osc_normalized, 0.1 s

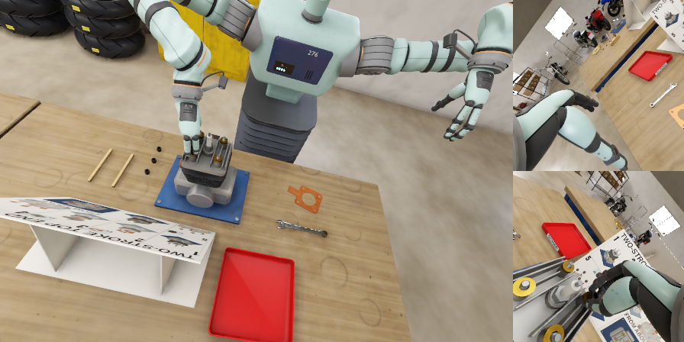R 514 -225 228, -1 -1 -100, 97 24 -1, 8, tips 12 28 105, 20 49 105, 5 48 105. L 391 329 397, 0 0 -100, -100 0 0, 81, tips 13 10 103, 18 -89 104, 3 -90 105. Base. Camera 868 -106 665, -60 8 -79, -14 97 20

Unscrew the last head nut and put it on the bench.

[0.002, 0.000, -0.002, -0.003, -0.001, -0.111, 0.71, -0.001, -0.009, 0.001, 0.001, 0.013, -0.001, 0.000, 0.013, 0.000, 0.000, 0.000, 0.000, 0.000, 0.000, 0.000, -1.00, 0.000, 0.000, 0.000, 0.000, 0.000, 0.000, 0.000, 0.000, 0.000, 0.000, 0.000, 0.000]
